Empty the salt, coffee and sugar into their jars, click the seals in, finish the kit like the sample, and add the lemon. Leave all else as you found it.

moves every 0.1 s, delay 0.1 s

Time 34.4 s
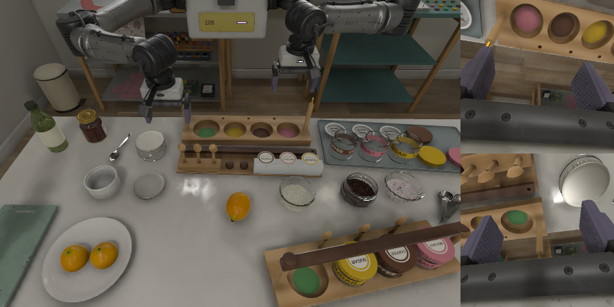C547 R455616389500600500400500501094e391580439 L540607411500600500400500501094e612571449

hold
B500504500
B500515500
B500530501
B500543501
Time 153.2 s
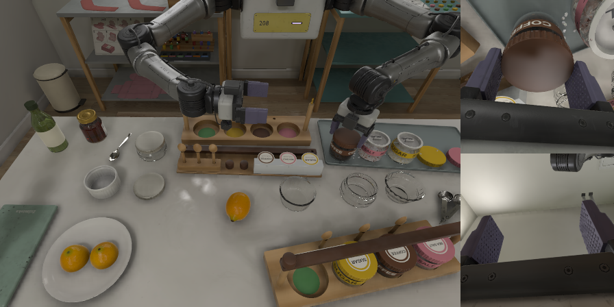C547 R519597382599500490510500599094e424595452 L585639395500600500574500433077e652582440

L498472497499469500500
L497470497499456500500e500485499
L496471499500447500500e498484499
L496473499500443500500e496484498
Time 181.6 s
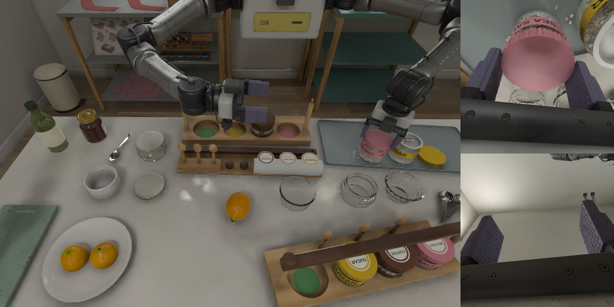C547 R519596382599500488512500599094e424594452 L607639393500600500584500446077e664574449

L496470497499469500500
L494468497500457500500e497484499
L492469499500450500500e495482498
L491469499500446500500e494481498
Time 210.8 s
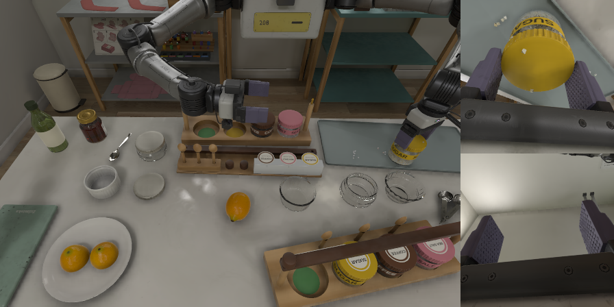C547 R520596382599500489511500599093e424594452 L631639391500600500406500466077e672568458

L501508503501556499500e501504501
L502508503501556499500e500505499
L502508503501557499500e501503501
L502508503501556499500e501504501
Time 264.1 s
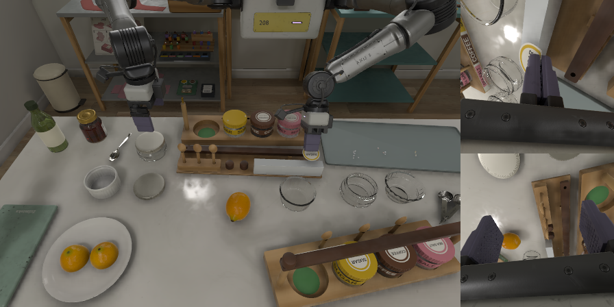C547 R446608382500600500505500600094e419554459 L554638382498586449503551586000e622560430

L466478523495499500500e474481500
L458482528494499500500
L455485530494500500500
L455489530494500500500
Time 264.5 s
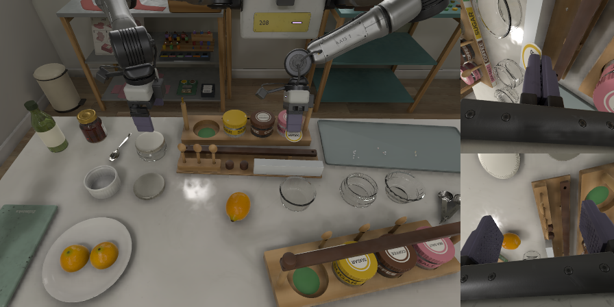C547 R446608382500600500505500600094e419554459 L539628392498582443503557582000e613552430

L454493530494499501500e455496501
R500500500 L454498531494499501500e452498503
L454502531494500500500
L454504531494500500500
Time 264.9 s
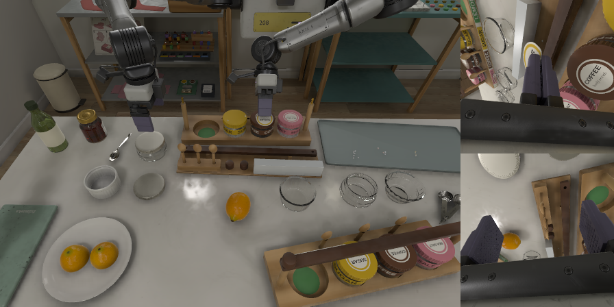C547 R446608382500600500505500600094e419554458 L519626405498577436502564576000e594551431

L456505530494499500500
L464509525495499500500
L475514518e472518505
L488516511504500500500e493524497
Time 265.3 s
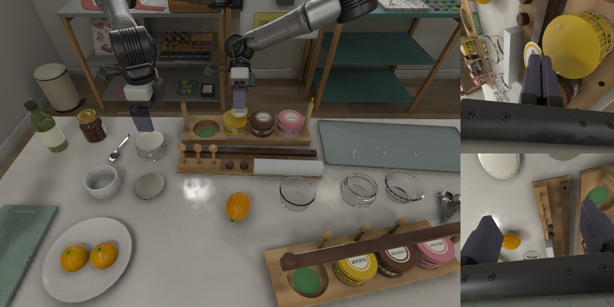C547 R446608382500600500505500600094e419554458 L502629417499571430501570571000e573555434

L496516506511500500500e507523493
L500513502522500500500e517519491
L501510502531501500500e519518491
L501507502535501500500
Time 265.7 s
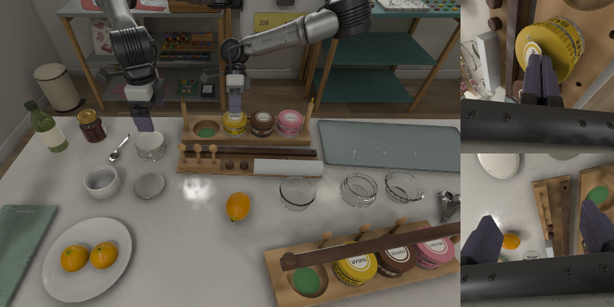C547 R446608382500600500505500600094e419554458 L500635420500586449501551586000e574564432

L500506502536500499500
L500505502532500499500
L500506501526500500500
L500506501516500500500
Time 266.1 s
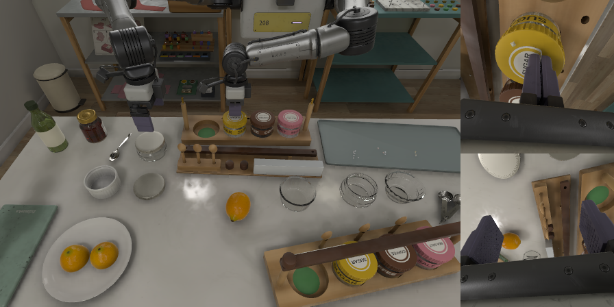C547 R446608382500600500505500600094e419554459 L500638420500600496501504600000e580574429

L500506502507500500500
L500505502502500500500
hold
hold
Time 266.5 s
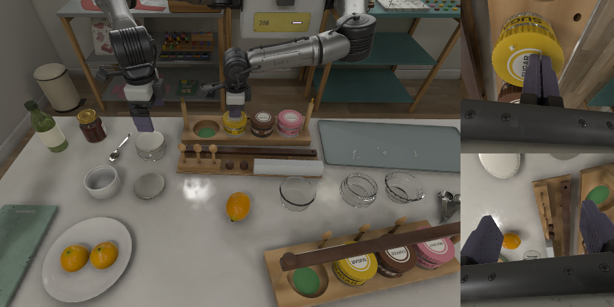C547 R446608381500600500505500600094e419554458 L500638420500600507501493600000e580579429

hold
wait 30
L500502501496500500500
L500499500493500500514
L500499500494500500500
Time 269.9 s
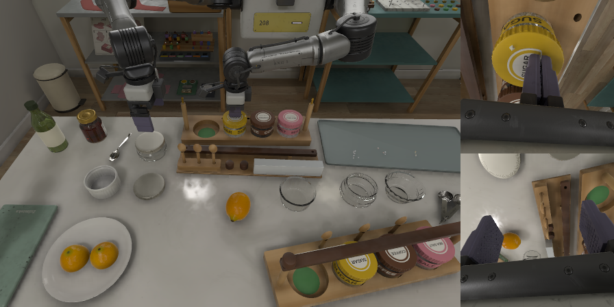C547 R446608381500600500505500600094e419554459 L500638420499600505501495600000e580578429

hold
hold
L500499500
hold
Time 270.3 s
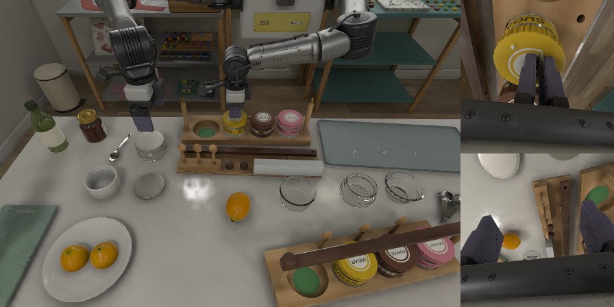C547 R446608382500600500505500600094e419554459 L500638420500600500501500600012e580577429

L500499500500500500508
L500495500
L500491499
L500487498
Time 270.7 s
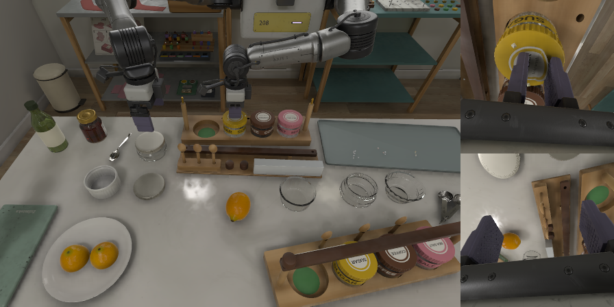C547 R446608382500600500505500600094e419554459 L500637420500600500501500600022e580577429

L500485497e499489500
L500490496
L500499495
L500510496
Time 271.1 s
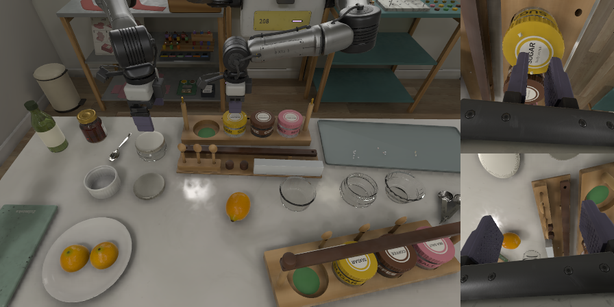C547 R446608381500600500505500600094e419553458 L500631419499600499501501600022e580573429

L500515498
L500516500
L500513501
L500511501
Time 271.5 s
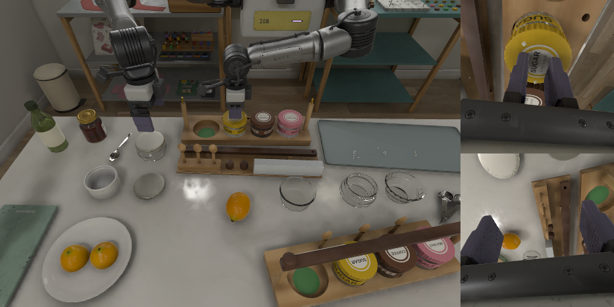C547 R446608382500600500505500600094e419553458 L500637418500600500501500600022e580576429

L500508501
L500508501
hold
hold
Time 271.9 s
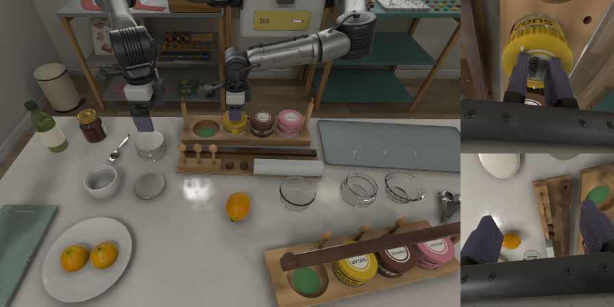C547 R446608381500600500505500600094e419553458 L500638418500600500501500600022e580577429

L500508501500500500500
hold
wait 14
R508504500500500500460 L500503501
R518509500500500500460 L502497501
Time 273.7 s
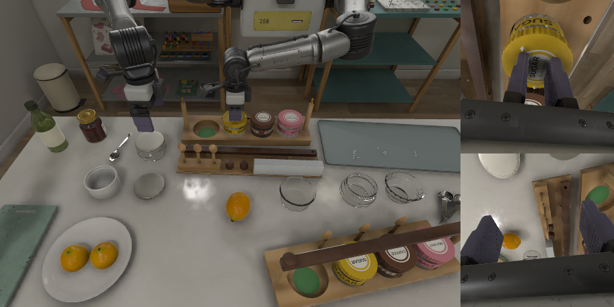C547 R446608381500600500505500600094e419553458 L500638418500600500501500600022e580577429

R532516499500500500460 L510488501
R542521498 L520480500500500500516
R548524497500500500460 L534478499
R551525497500500500460e523504479 L545480499e545483495
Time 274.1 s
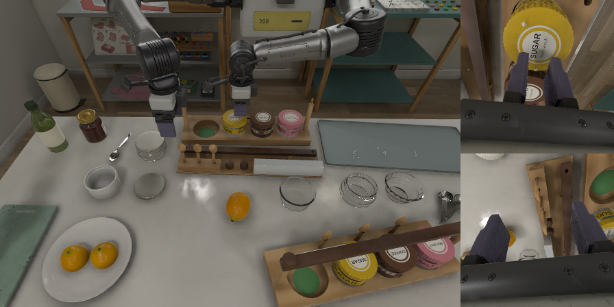C547 R461615381500600500505500600071e423555454 L506632419500600500502500600022e584575428

R550525497500500500460e525505479 L551482500e551484496
R546523498500500499460e525507480 L553483501e553485499
R534518498 L553484501
R522512499500500500500 L553484500
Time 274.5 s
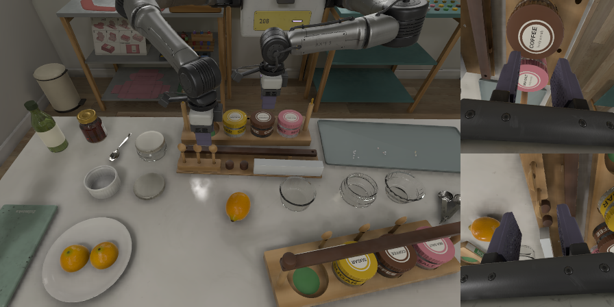C547 R482626380500600500505500600040e434557445 L528624419500600499501501600038e606568427

R511505499 L554484500
L554485500
L555489501e553491517
L555493501
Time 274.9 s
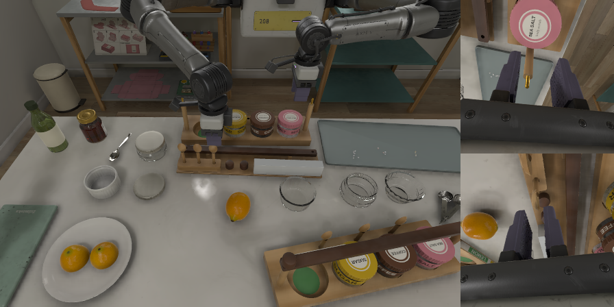C547 R486628380500600500505500600018e438559442 L551618419500600499501501600038e629564431

L556496500
L556499500
L552501500
L547502500e538502526
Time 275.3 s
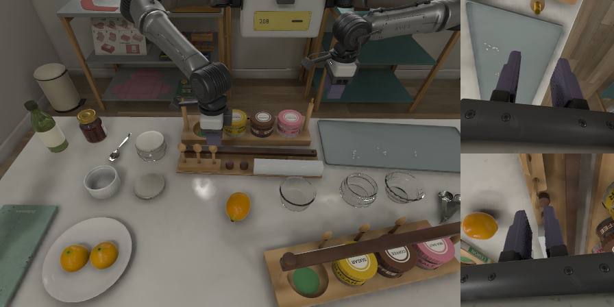C547 R486628380500600500505500600018e438559442 L575616419500600500501500600038e651563441

L535502500
L523501500
L511500500
L503500500
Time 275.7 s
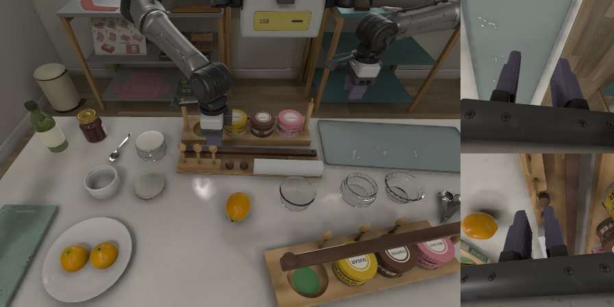C547 R486628380500600500505500600018e438559442 L589617420500600500501500600038e664565450

hold
hold
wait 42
R499506499
R497513499500499500500
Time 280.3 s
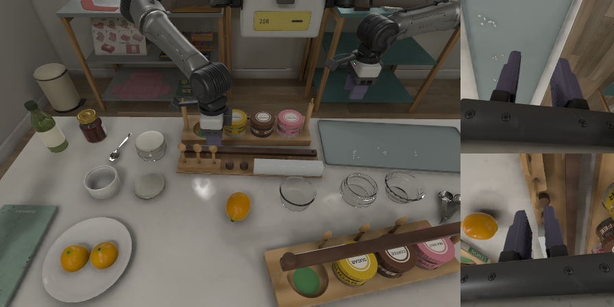C547 R486628380500600500505500600018e438559442 L589617420500600500501500600038e664565451

R497520499
R497522499
R498519499
R499512499
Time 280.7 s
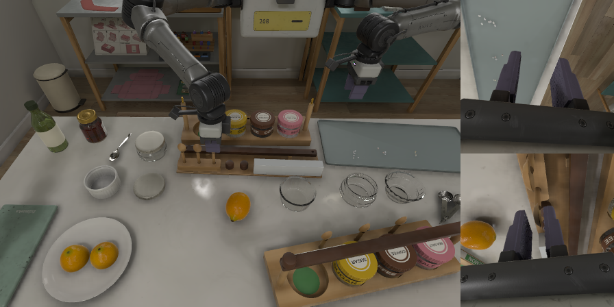C547 R485635379500600500505500600018e438563441 L589617420500600500501500600038e664565451

hold
R500502500
R500500500500500500482
hold
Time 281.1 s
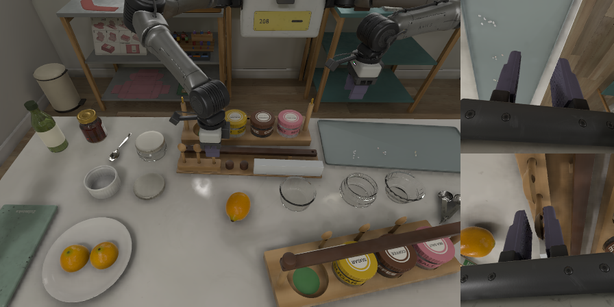C547 R484638379500600500505500600018e438565441 L589617420500600500501500600038e664565451

hold
R500500500
hold
hold
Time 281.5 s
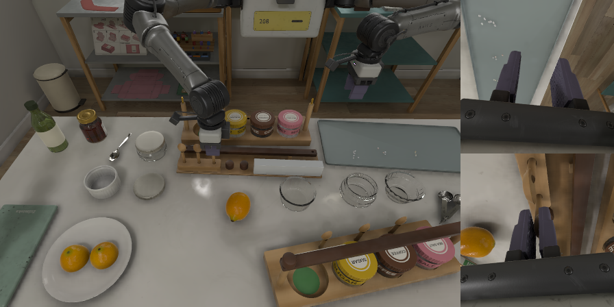C547 R484638379500600500505500600007e438565441 L589617420500600500501500600038e664565451

hold
hold
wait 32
R500493500
R500485502
